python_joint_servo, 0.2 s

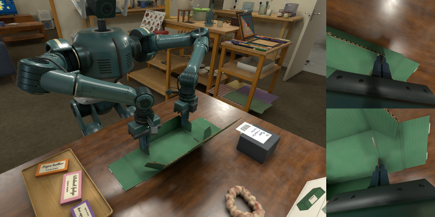R joints 105 28 -116 95 -78 71 -113, 477 -114 796, 1 0 -100, -8 -100 0, 2. L joints 105 28 -116 96 -79 69 -112, 475 111 794, 2 -1 -100, -8 100 -1, 2. Torso joints 258. Base. Camera 911 -437 1314, -61 58 -54, 68 73 2
right.servo_j([1.832, 0.481, -2.016, 1.658, -1.367, 1.234, -1.972])
right.gripper.move(0.002)
left.servo_j([1.835, 0.486, -2.024, 1.675, -1.371, 1.212, -1.956])
left.gripper.move(0.002)
torso.move(0.258)
base.move(0.000, 0.000, 0.000)

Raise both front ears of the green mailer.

right.servo_j([1.863, 0.526, -2.056, 1.697, -1.344, 1.188, -1.620])
right.gripper.move(0.013)
left.servo_j([1.874, 0.544, -2.069, 1.737, -1.380, 1.141, -1.591])
left.gripper.move(0.013)
torso.move(0.256)
